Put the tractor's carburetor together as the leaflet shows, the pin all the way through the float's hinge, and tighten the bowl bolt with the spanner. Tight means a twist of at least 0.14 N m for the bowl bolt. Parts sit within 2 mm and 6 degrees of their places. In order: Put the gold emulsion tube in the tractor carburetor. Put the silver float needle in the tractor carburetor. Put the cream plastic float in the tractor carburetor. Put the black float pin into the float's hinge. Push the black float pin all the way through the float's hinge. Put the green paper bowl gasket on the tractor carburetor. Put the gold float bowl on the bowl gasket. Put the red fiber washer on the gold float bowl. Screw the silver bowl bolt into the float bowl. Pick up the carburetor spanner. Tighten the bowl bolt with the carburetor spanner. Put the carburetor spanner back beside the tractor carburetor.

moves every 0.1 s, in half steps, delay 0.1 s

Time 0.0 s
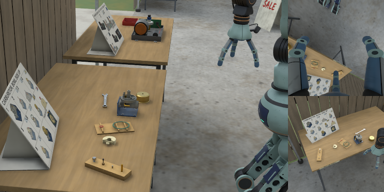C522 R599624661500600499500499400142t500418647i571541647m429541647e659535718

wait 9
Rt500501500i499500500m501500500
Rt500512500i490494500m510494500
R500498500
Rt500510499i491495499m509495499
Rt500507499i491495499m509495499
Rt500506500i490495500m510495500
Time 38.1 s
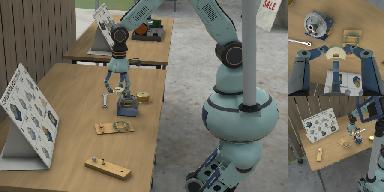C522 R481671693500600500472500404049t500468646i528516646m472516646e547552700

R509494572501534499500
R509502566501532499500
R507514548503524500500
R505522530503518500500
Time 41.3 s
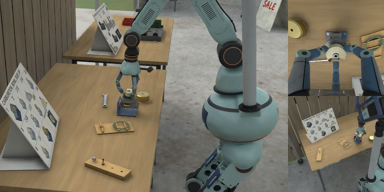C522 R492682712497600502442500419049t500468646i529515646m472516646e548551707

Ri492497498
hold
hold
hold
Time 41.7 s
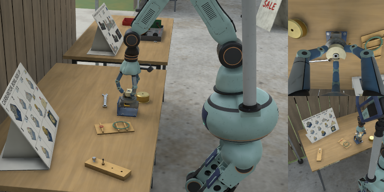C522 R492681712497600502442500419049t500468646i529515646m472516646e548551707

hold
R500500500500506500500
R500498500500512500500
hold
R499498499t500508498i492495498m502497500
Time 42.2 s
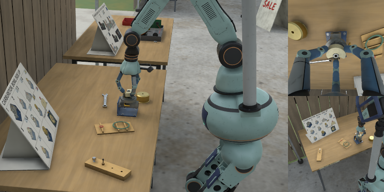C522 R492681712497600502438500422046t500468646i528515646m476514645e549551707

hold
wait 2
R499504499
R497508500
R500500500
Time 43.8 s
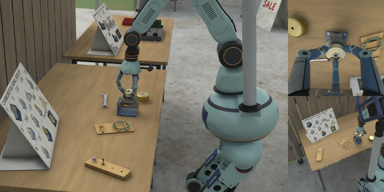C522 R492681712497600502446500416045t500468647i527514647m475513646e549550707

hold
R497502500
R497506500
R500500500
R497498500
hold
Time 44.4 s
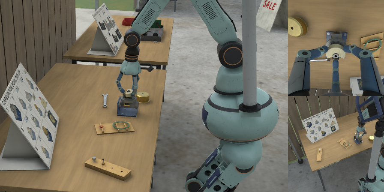C522 R492681712497600502446500416045t500468646i527514646m475513646e549550707

hold
hold
hold
R497496500500506500500
R497496500500514500500
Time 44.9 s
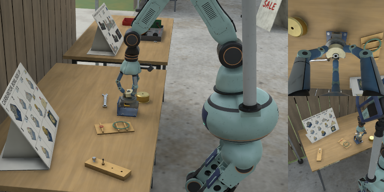C522 R492681712497600502445500416045t500468647i527514646m475513646e549551707

R497496500500520500500
R496498499500522500500t500508497i493494497m501500500
R496498499500514500500
Rt500507498i493496498m502499500
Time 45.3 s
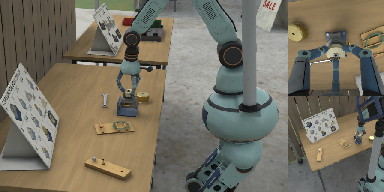C522 R492680712497600502434500425044t500469646i528512646m477513645e549550707

hold
Ri492498498m502498499
hold
R497504500
R497508500
R500500500
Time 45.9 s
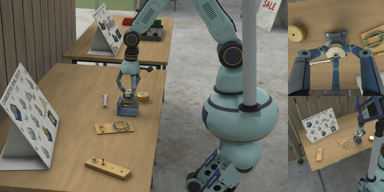C522 R492681712497600502434500425043t500468646i529512646m477512645e549551707

R497498500
Rt500508498i492498498m501497500
Ri491498497m503499499
hold
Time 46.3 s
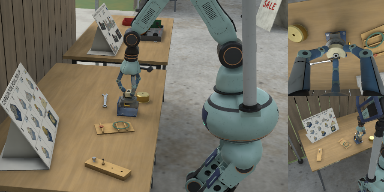C522 R492681712497600502434500425042t500469646i528513646m478511645e549551707

hold
R496496499501492501500
R497496500501482501500
R496496502500474500500
R494496500499470501500
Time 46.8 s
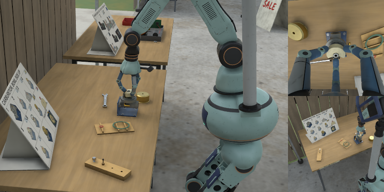C522 R492680712497600503439500421040t500469647i527514646m481511644e549550707

R494498500499480501500
hold
hold
Rt500506497i494495498
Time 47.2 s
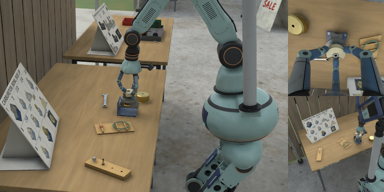C522 R492680712497600501450500413040t500469647i526516646m481511644e549550707

R492504500
R492508500
R497500500500500500500
R497496500
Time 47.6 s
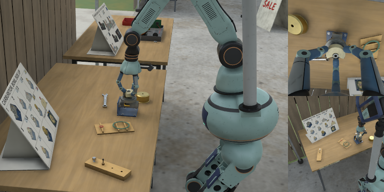C522 R492681712497600501450500413040t500469646i526515646m481511644e549551707

hold
Rt500508498i495495498
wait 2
R492498500501510501500
R489496500501520501500
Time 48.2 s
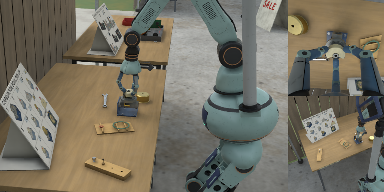C522 R492680712497600502449500414040t500469646i526515646m481511644e549550707

R492496500499516501500
hold
hold
hold
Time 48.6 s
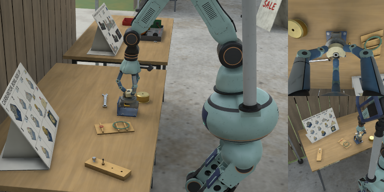C522 R492680712497600501442499419041t500468646i528513646m481511644e549550707

R493502499
R493506499
R497500500500500500500t500508498i492498498
Rm499500501
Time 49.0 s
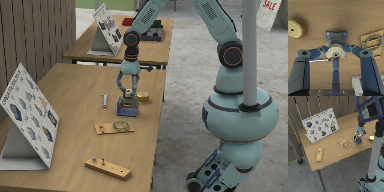C522 R492681712497600502442499419041t500468646i528513646m481511644e549551707

hold
R494500500
hold
hold
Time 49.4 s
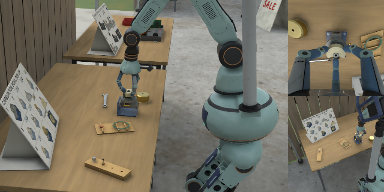C522 R492680712497600502442500419041t500469646i528514646m480511645e549550707

R493496499501500501500
R494494500
R496496499
hold
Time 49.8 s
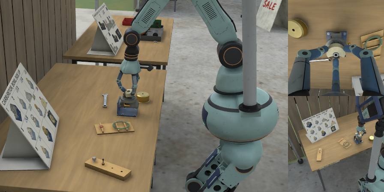C522 R492680712497600502442500419041t500469646i528514646m480511645e549550707

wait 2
R494502500i492498498m501500499
R494506500
R499500499500500500500
R497498500
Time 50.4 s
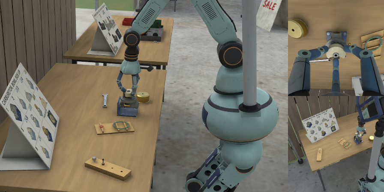C522 R492681712497600502442500419041t500469646i528514646m481511644e549551707

hold
hold
hold
hold
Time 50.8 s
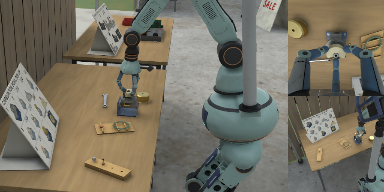C522 R492680712497600502442500419040t500469646i527515646m481511644e549550707

R492496500
R492494500
hold
hold
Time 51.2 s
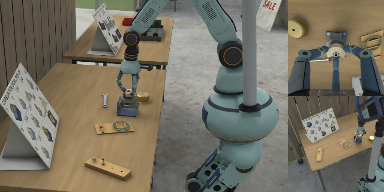C522 R492680712497600502442500419041t500469646i528515647m481511644e549550707

hold
R493502502
R493506502
R497500500
hold
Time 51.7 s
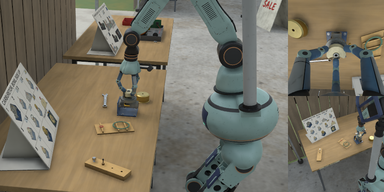C522 R492680712497600502442500419040t500469646i528515646m481511644e549551707

R494498500
hold
hold
hold
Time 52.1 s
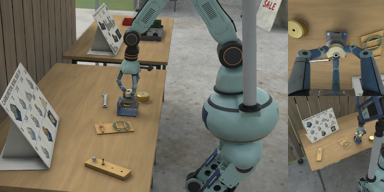C522 R492680712497600502442500419040t500469646i528515646m481511644e549550707

R493496499
R491494497
hold
hold
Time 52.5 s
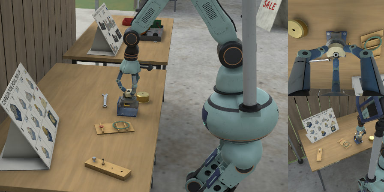C522 R492680712497600502442500419041t500468647i528515646m481511644e549550707

Ri492499498
R493500499
R493504499
R499500499500500500500
R496498499
hold
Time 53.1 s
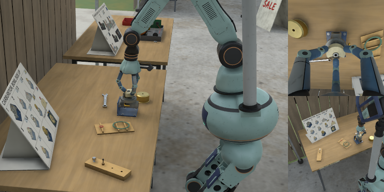C522 R492680712498600502442500419040t500469647i527515646m481511644e549550707

hold
hold
hold
R490496499500500503500
R489494500
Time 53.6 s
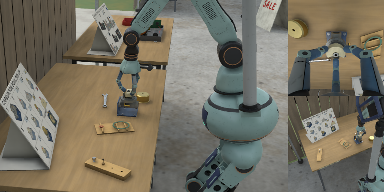C522 R492680712498600502442500419041t500469647i527515646m481511644e549550707

hold
hold
hold
R492500500
R492504500
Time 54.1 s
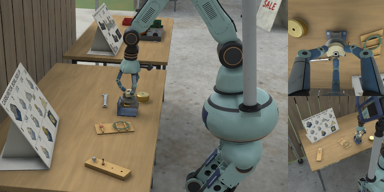C522 R492679712497600502442500419041t500468647i528515647m481511644e549550707

R497500500500500500500
hold
R497500500
Ri493496498
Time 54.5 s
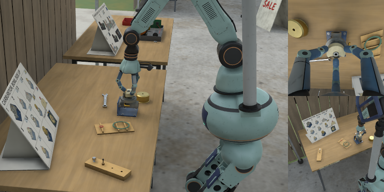C522 R492680712497600502442500419041t500469646i527516647m481511644e549550707

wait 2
R499496499
R501494499
R501496499
Rt500504499i495496498m501500500
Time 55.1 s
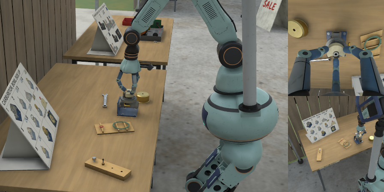C522 R492679712497600502442500419035t500473645i523514645m481511644e550550707

Rt500503500i495497499m503499500
Rt500496502i504502502m495503503
hold
hold
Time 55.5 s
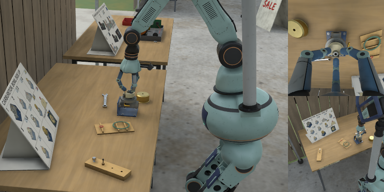C522 R492679712497600502442500419029t500476645i519511645m481511644e550550707

R500482500
R500468500
R500476500
hold
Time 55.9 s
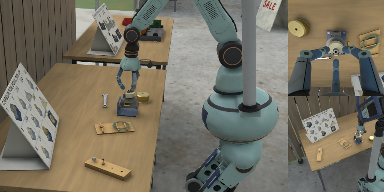C522 R492675712497600502442500419039t500472646i524514646m477514646e552548706

hold
hold
Rm499500500
Rt500492503i507504503m493504503
Rt500478505i522513505m478513505
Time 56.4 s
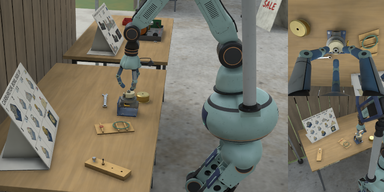C522 R492674712497600502442500419040t500472646i524514646m476514646e553548706

Rt500461503i531518503m469518503
Rt500460499i538522497m462522497
Rt500470495m472516495
Rt500484496i516509496m484509496
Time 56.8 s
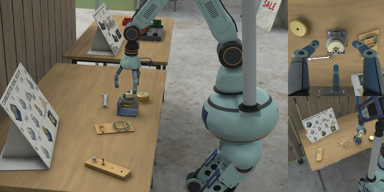C522 R492674712497600502442500419112t500434651i555532651m445532651e553548706

Rt500493498
Rm498501499
Rt500498500
R498498496t500505500i495497500m504497500
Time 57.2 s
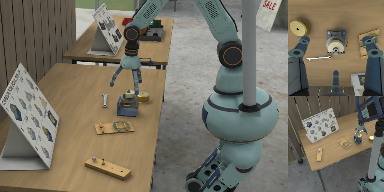C522 R492674712497600502442500419142t500418647i570541647m430540647e553548706

R496490475t500513500i490494500m510494500
R493482449m510494500
R489488424t500509499i492495499m509495499
R484498406t500506499i491495499m509495499
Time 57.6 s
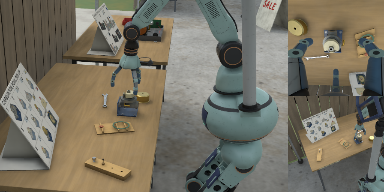C522 R491672706497600502442500419126t500429647i561536647m439535647e554547704

R481504397t500505500i491495500m510495500
R484506397t500506500i490494500m511494500
R484508397499502501500t500507500i489494500m511494500
R482508399499506501500t500508500i490494500m510494500
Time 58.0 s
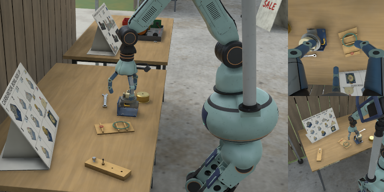C522 R488673684497600503442501419104t500437647i551529647m450529647e551549696

R482508396497510500500t500508500i490494499m511494497
R484508397497514500500t500508500i490494494m510494493
R484510397497516500500t500508500i490494491m511494489
R482510399497516500500t500509500i489494488m511494489
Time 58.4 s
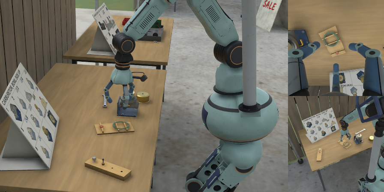C522 R484674661497600502436500423076t500447647i538522645m464521643e546554686

R482508399497516500500t500512494i490494491m510494493
R482508396497516500500t500512491i490495495m509495497
R482508396499516499500t500512488i491495498m510494499
R482508396499516499500t500512491i489494499m511494499
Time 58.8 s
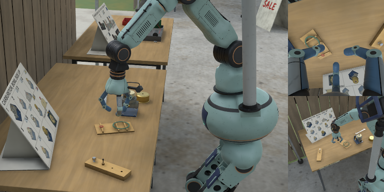C522 R481676639498600502427500432047t500461641i525514633m477514633e541562675

R484508397497516500500t500509495i491494500m505497500
R482508399497516500500t500507498i496497500m504497500
R482510399497516500500t500505500i497498500m502498500
R484514397497516500500t500504500
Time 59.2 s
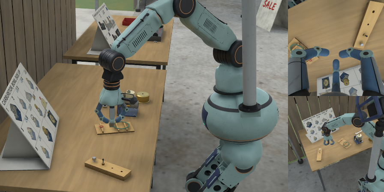C522 R478678616500600502419501442024t500474633i514508633m485509633e537573662

R484522403497514500500t500507500
R483528410497510500500t500506500
R488534434t500506500
R494534462499502501500t500501500i499500500m501500500
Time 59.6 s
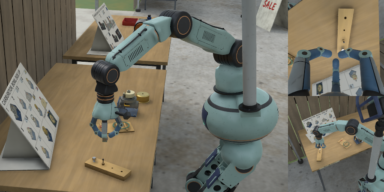C522 R474682594501600501413501450017t500481633i513507632m487507632e534590649

R498520484t500502498i495498497m505498497
Rt500500499i499500500m501500500
R499500501t500503499i497498498m503498498
Rt500505498i495497497m505497497
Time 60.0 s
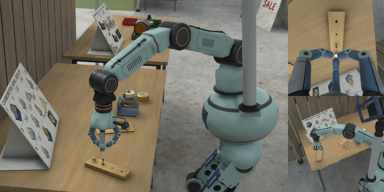C522 R474687589500600500413500451011t500484631i510506631m490506631e533597646

Rt500501501i502501501m498501501
hold
R499504499
R499524499
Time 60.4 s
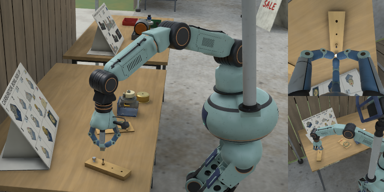C522 R474687589500600500413500451010t500486632i510506631m490506631e533597646

R500544497
R500548497
R500540500
R500532500
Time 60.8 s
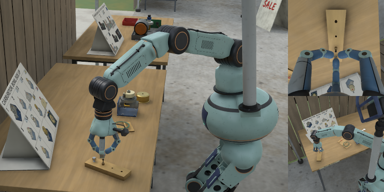C522 R473694588500600500413500451013t500485632i512507632m488507632e532602645

R500522500
R500512500
hold
hold
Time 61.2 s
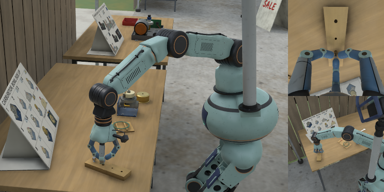C522 R473699588500600500413500451013t500485632i512507632m488507632e532604644

hold
Rt500505500i496498500m504498500
hold
Rt500505500i496497500m504498500
Rt500505500i496497500m504498500
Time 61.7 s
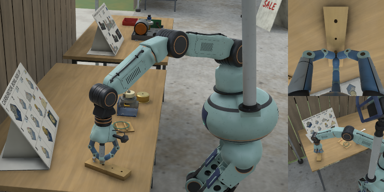C522 R473700588500600500413500451006t500490632i509506632m491505632e532604644

Rt500504500i496497500m504498500
Rt500500499i499500500m500499500
Rt500501498i497498497m503498497
Rt500503497i496498495m504497495
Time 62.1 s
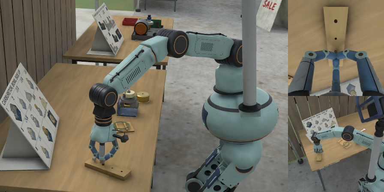C522 R473699588500600500413500451002t500491633i507504633m492505633e532604644

Rt500503498i496498496m504498496
Ri496498498m504498498
Rt500504498m505497497
Ri495497497
Ri494497496m506497496
R500496500t500505497i494496495m507496495
R500488500
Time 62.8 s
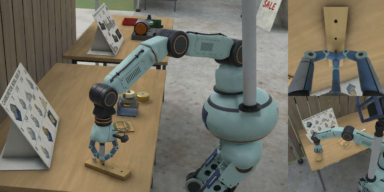C522 R473699588500600500413500451000t500492632i507504632m493504632e532604644

R500480500
R500478500
R500474506
R502468516
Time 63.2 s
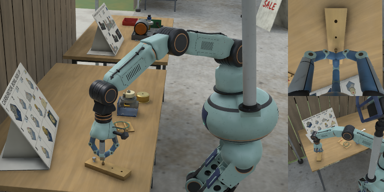C522 R473696588500600500413500451000t500492632i507504632m493504632e532602645

R506464538499500499500
R509460566494502497500
R511460587486506495500
R512464599476510491500
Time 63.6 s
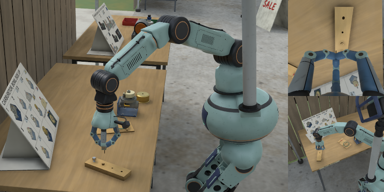C522 R474688597500600498412499452000t500492632i507504632m493504632e533589651

R513468603469512490500
R515472604467514488500
R515474604469514490500
R513478603469512490500
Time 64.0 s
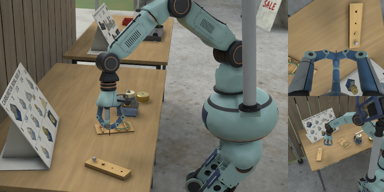C522 R477681618506597476408496460000t500492632i507503632m493504632e534570671

R515478604467512488500
R515480604467512488500
R516482603469512490500
R516482603469512490500
